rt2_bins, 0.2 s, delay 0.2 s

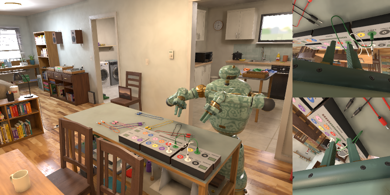R 599 -204 180, 70 21 -69, -71 37 -60, 27. L 614 19 194, 52 -36 -77, 57 82 1, 27. Base. Camera 1853 594 758, -72 -64 -28, -66 75 -3

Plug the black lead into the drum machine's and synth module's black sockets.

0 129 128 123 109 121 148 193 128 128 128 128 128 128 193 128 128 128
